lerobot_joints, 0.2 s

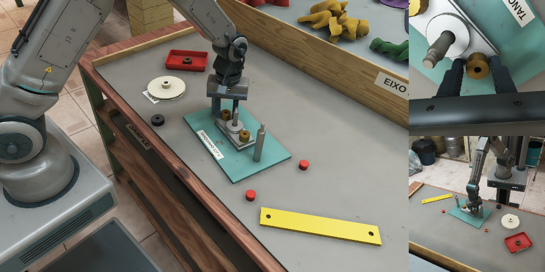R joints 21 36 9 104 -9 40 136, 553 -128 63, 1 0 -100, -60 80 -1, 36. Torso joints 494. Base. Camera 15 -579 661, 50 51 -70, 71 -70 0
{"j1.pos": 21.4, "j2.pos": 36.4, "j3.pos": 9.0, "j4.pos": 104.2, "j5.pos": -8.6, "j6.pos": 39.6, "j7.pos": 135.9, "grip.pos": 33, "t1.pos": 494.0, "forward.pos": 0.0, "left.pos": 0.0, "turn_left.pos": 0.0}

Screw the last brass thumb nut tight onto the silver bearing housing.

{"j1.pos": 21.4, "j2.pos": 35.8, "j3.pos": 9.1, "j4.pos": 104.1, "j5.pos": -8.4, "j6.pos": 40.3, "j7.pos": 135.7, "grip.pos": 33, "t1.pos": 494.0, "forward.pos": 0.0, "left.pos": 0.0, "turn_left.pos": 0.0}
